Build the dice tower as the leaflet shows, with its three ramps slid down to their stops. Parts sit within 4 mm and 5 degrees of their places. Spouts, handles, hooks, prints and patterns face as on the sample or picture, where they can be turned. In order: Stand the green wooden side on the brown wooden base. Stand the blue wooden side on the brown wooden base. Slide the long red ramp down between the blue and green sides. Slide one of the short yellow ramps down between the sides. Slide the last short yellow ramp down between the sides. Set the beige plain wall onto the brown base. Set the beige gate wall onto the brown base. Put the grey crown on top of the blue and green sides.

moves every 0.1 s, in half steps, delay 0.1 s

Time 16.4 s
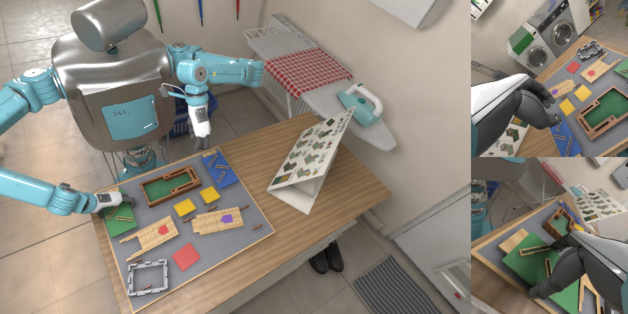C552 R415728356500600501586499552088t515496624i521598625m504598625e334648352 L483663390487598515449480584024t515473624i521433626m504434625e525638452

R506470504498498501500
R523464511492494502500e514482498
R542460520487490501500
R565462529482484504500
R583466536478480506500e600450491
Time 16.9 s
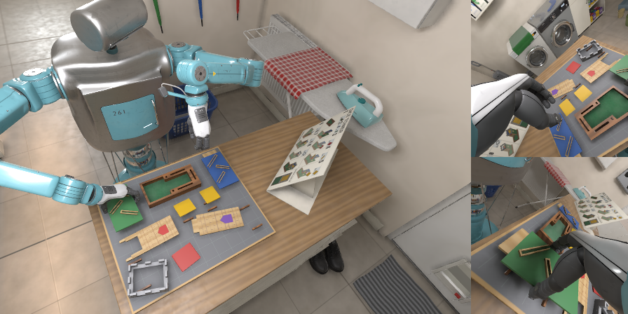C552 R421720358499600494583504556088t515496624i521598625m504598625e337644351 L483663390487598515449480584024t515473624i521433626m504434625e525637452

R593470543476478505500e615444499
R596472544473478504500
R596470544473478504500
R594472544473480504500e614460531
R591472543474480501500e605460539
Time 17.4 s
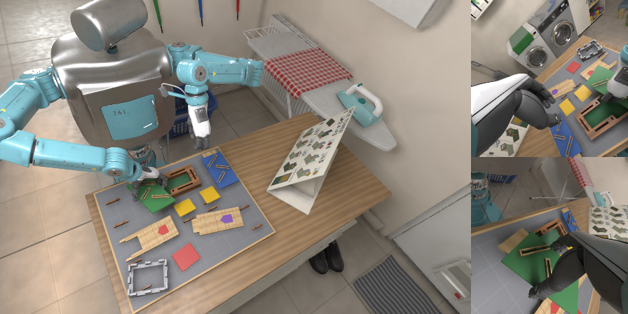C552 R446712369498596471569523569088t515496624i521598625m504598625e366631352 L483663390487598515449480584024t515473624i521433626m504434625e525637452

R581472541475482498500e589472540
R564474536476488491500e558482530
R547480533477492484500e534486521
R531482528477498475500e512486512
R519484526479500470500e500490504
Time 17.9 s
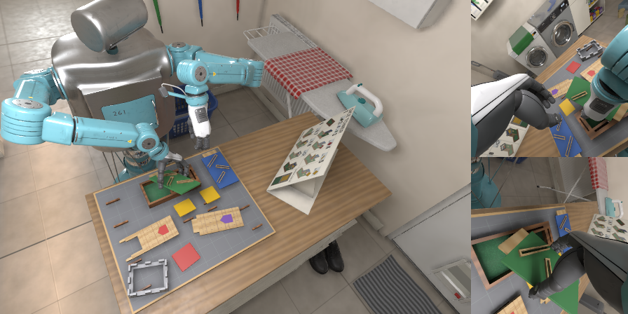C552 R464705378508586450563534569088t515496624i521598625m504598625e386624361 L483663390487598515449480584024t515473624i521433626m504434625e525638452

R515486526481502469500e499504498
R516486525480502467500e501516493
R516486525480502467500
R516484525480502467500
R518484525478502468500
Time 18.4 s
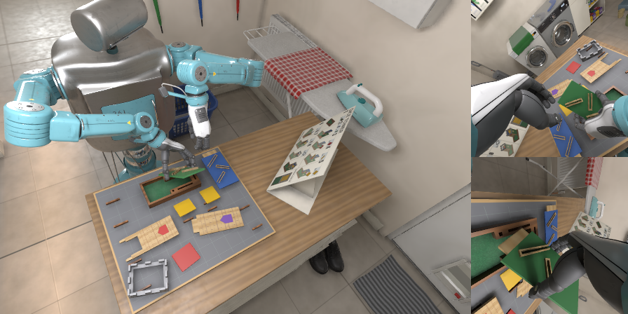C552 R469701384530570435573527562088t515496624i521598625m504598625e387625361 L483663390487598515449480584024t515473624i521433626m504434625e525637452

R518486525478502468500
R518486525480502467500
R518486525479502465500
R518486525478502466500
R516488525478502468500
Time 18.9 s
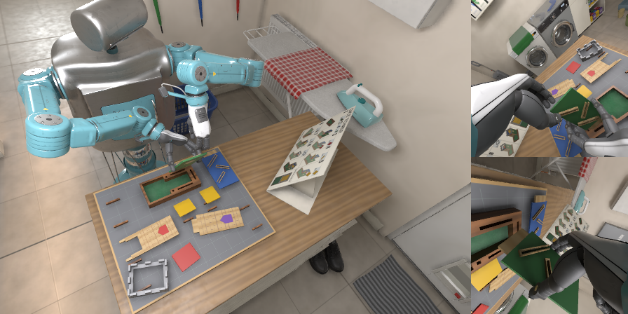C552 R475696390546545423581515557088t515496624i521598625m504598625e394635361 L483663390487598515449480584024t515473624i521433626m504434625e525637452

R517490523480502472500
R514490520484502475500e528546513
R510492513489500481500e517538508
R505496506493500490500e509520505
hold
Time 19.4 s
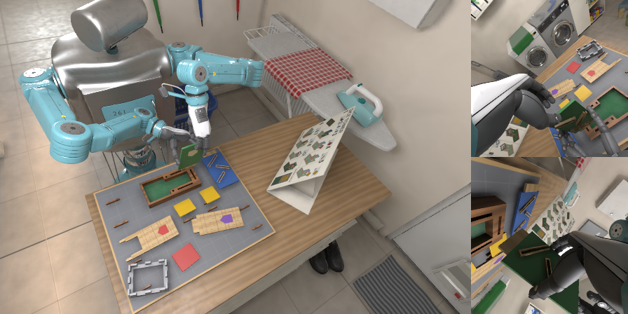C552 R478692395552522418584504554088t515496624i522598625m504598625e402645365 L483664390487598515449480584024t515473624i521433626m504434625e525638452

R501500502
Rt500511501i499492501
hold
hold
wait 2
L501504502
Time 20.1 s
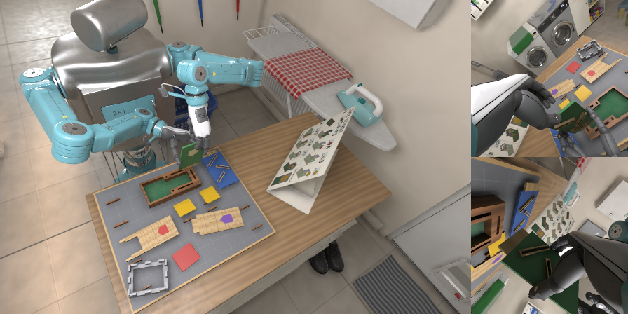C552 R479692395552521417584504554088t515496624i521598625m504598625e403646365 L483663390487598515449480584024t515473624i521433626m504434625e525637452

L501510506500498500500e502492508
L498520510e506488517
L496526511499498498500
L497528508500498500500
L498526505
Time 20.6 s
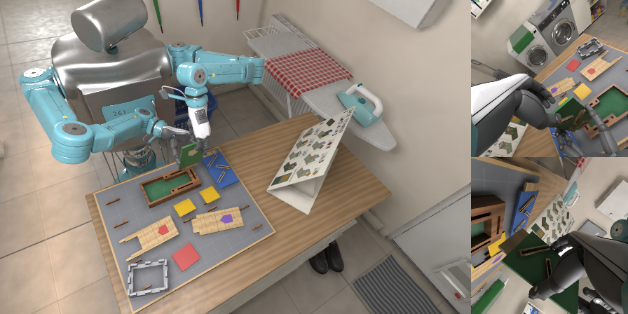C552 R479692395552521417584504554088t515496624i521598625m504598625e403646365 L483667391487598515448481583024t515473624i521433626m504434625e526636455

L497518504
L498510501
hold
L500502500
hold
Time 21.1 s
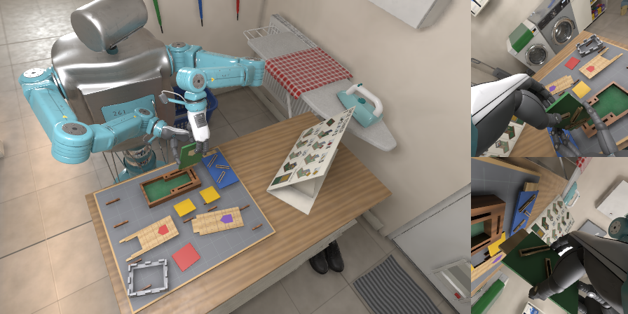C552 R479692395552521417584504554088t515496624i521598625m504598625e403646365 L482671392487598515448481583024t515473624i521433626m504434625e527639455

hold
Lt500497500i500503500m500503500
Lt500495500i500506500m500505500
Lm500505500
Lt500496500i500506500m500505500
Lt500496500i500506500m500505500
Lt500496500i500506500m500505500
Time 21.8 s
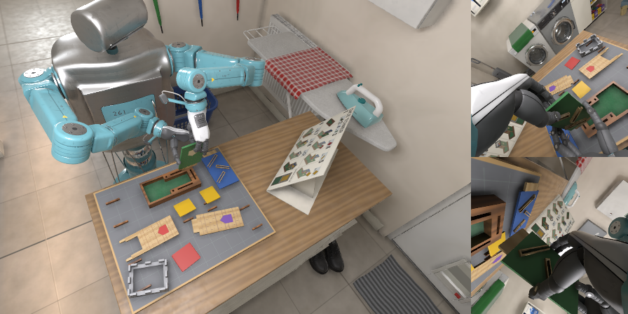C552 R479692395552521417584504554088t515496624i521598625m504598625e403646365 L482671392487598515448480583014t515468624i521439626m504439625e527639455

Lt500496500i500506500m500505500
Lt500496500i500506500m500506500
Lt500495500m500506500
Lt500494498i500505498m500501499
Lt501483494i499511495m500503497
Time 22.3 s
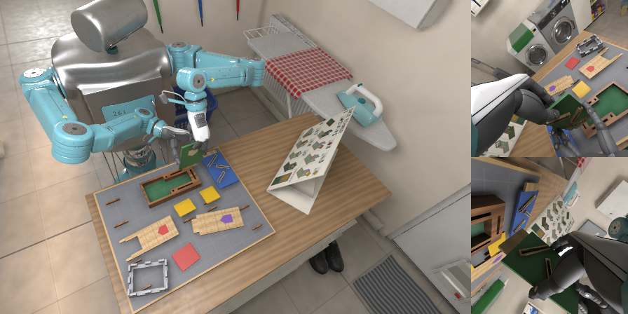C552 R479692395552521417584504554087t515496624i521598625m504598625e403646365 L482671392487598515448481583003t515465625i521446627m504446626e527639455

Lt503474488i498516491m500507495
Lt503473487i498518491m500508495
Lt504473488i499520491m501510496
hold
hold
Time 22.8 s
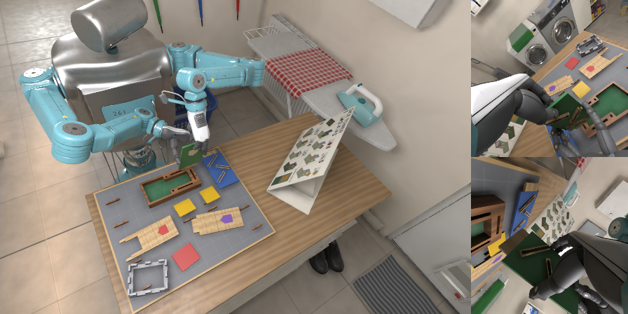C552 R479692395552521417584504554087t515496624i521598625m504598625e403646365 L482671392487598515448481583000t515462624i520447625m504446625e527639455

Lt503473488
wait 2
Rt500505501i500496501m500498500
Rt501500500i500499500m500499500
Rt500499500i500501500m500501500
Rt500499500i500502500m500502500
Rt500499500i500503500m500503500
Rt500498500i500503500m500503500
Rt500493499i500504500m500507500
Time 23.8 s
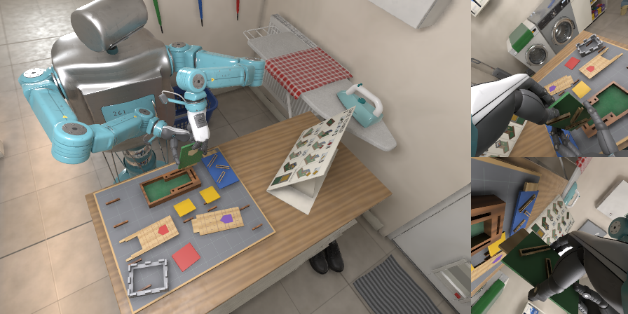C552 R479692395552521417584504554092t515493624i521601625m504600625e403646365 L482671392487598515448481583000t516463624i522448626m505447625e527639455

Rt500494499i500504499
Rt500497499m500504500
hold
Rt500501500i500501500
hold
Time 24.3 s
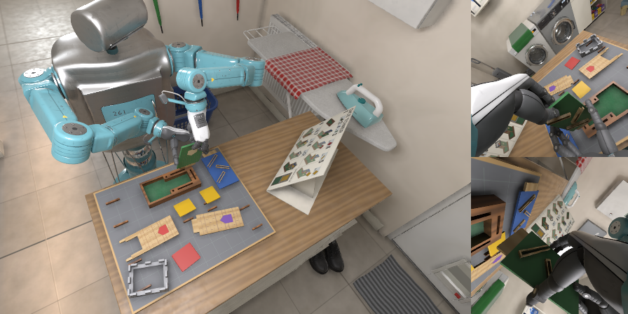C552 R479692395552521417584504554096t515487623i521605624m504606625e403646365 L482671392487598515448481583000t516463624i522448626m505447626e527639455

hold
hold
hold
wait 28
R509500505
R519500513e510520507
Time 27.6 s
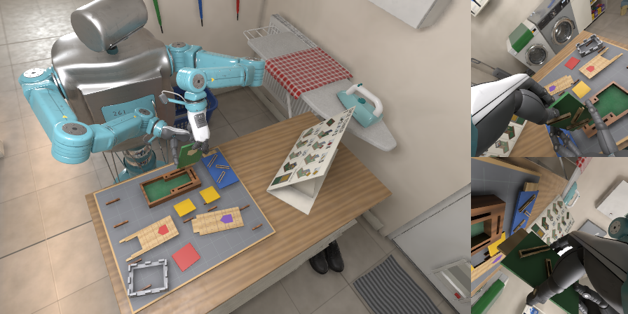C552 R479692395552521417584504554096t515488623i521606624m504606625e403646365 L482671392487598515448481583000t516463624i522448626m505447626e527639455

R537500522e517544512
R552498531e522560518
R560498534t499502501e529560528 Lt504472488m500509495
R559498532e526558532
R545498525t497505501e519546526
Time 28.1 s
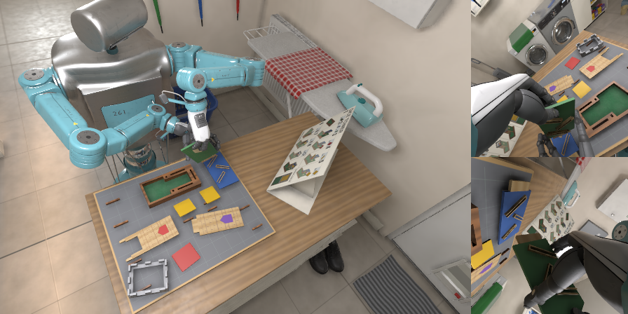C552 R491692402551522417584504553096t519483621i521607624m504606625e408657370 L483671392487598515448481583000t514463624i522449625m505446625e527639455

R527500516t496506501e513528518
R513500509t495508502e506512508 Lt507472487
Rt495506501
hold
Rt496505501
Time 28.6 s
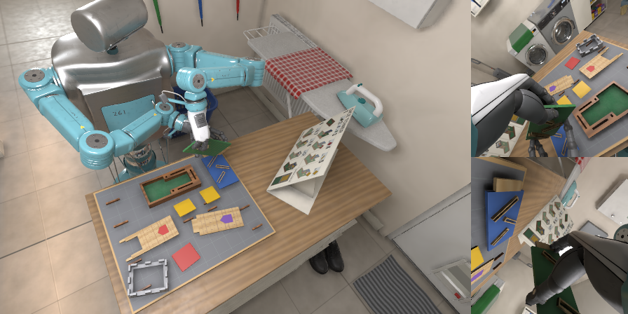C552 R496692405552521417584504554096t516488623i521606624m504607625e411665374 L482671392487598515448481583000t514463624i522449625m505446625e527639455

Rm501499500
Rt496504500 Lt508472487
hold
Rt497504500m500499501
Rt497503501
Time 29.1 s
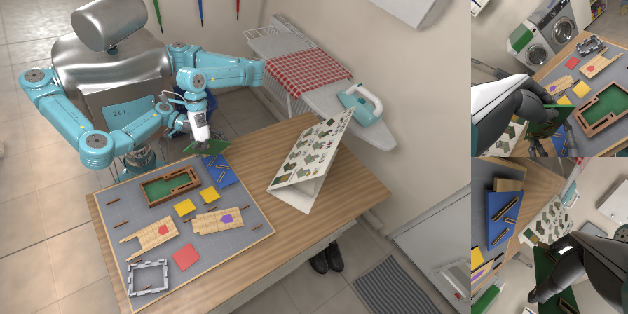C552 R496692405552521417584504554096t515491623i521606624m505607625e411664374 L482671392487598515448481583000t514463624i522449625m505446625e527639455

hold
Lt509472487
Rt498503500
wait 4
Rm499499499 Lt510471487
hold
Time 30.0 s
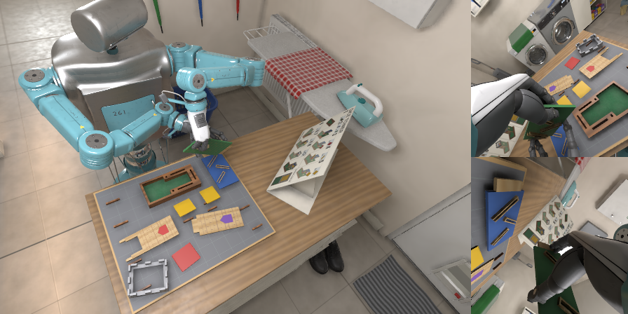C552 R496692405552521417584504554096t515491623i521606624m504606625e411664374 L482671392487598515448481583000t515463624i522449625m505446625e527639455

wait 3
Rm500500501
hold
Rm501500501
hold
R503500507t498503501
R506500517e509514514 Lt511471486
R511500537e515534528
R517500554e520552543
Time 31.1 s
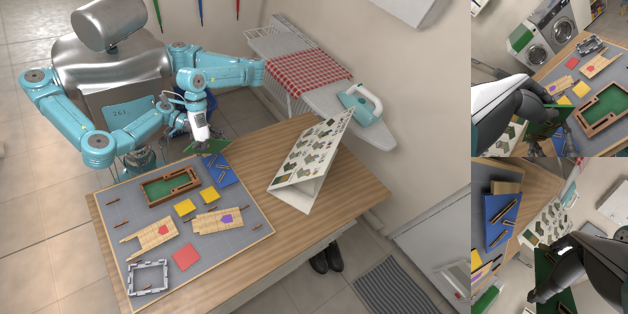C552 R497692407552521417584504554096t516491623i521606624m504606626e411666375 L482671392487598515448481583000t515463624i522449625m505446625e527639455

R519500564m500500499e524558555
R517500565t499499500e520558561
R514500553t501495500e514546553 Lt507471487i497521490
R509500538e509528538
R505500520t501496499e505514520
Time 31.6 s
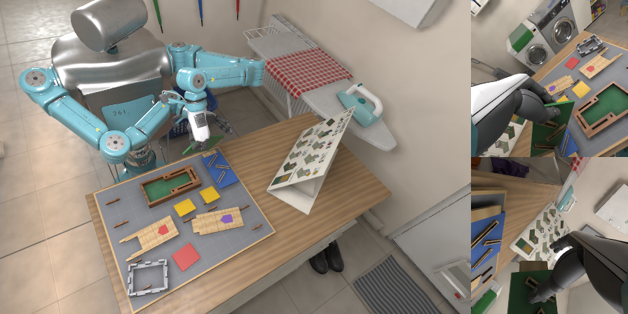C552 R501692423552522417584504554096t514490623i521606624m504606625e417679389 L482671392487598515448481583000t519462624i521447626m505448625e527639455

Lt505472487m499506497
Rt501499500
hold
Lt503473487m501505497
hold
